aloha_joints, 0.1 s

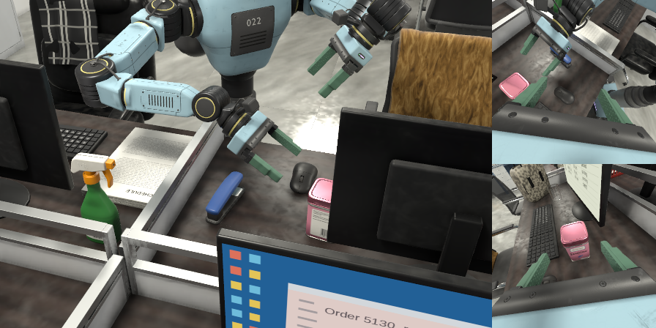R joints 79 55 -80 99 -109 33 16, 610 -197 158, 71 50 -49, 58 -82 0, 98. L joints 91 -2 -47 43 98 -102 120, 523 -60 284, -24 -62 -74, -94 35 1, 98. Torso joints 126. Camera 1414 -722 851, -71 38 -59, 47 88 -1
[1.593, -0.027, -0.828, 0.746, 1.711, -1.774, 2.103, 0.89, 1.381, 0.957, -1.390, 1.730, -1.910, 0.570, 0.275, 0.89, 0.126]

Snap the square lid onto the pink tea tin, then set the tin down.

[1.594, -0.027, -0.828, 0.745, 1.710, -1.774, 2.102, 0.89, 1.406, 0.984, -1.374, 1.759, -1.869, 0.603, 0.259, 0.89, 0.126]
